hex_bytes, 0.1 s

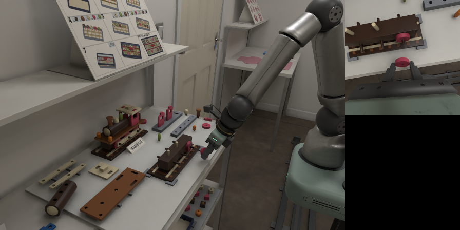R 149 540 837, -35 91 22, 53 0 85, 38. Base. Camera 591, 2 43 90, 100 -4 0

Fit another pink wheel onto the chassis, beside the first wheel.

80778A8158168E17DDB44800800800
